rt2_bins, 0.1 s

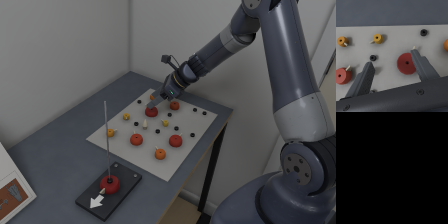R 617 32 83, 47 46 -75, 69 -73 -2, 64. Base. Camera -69 516 661, 62 -51 -60, -58 -81 8

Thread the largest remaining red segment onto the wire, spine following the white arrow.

0 132 124 125 129 129 126 106 128 128 128
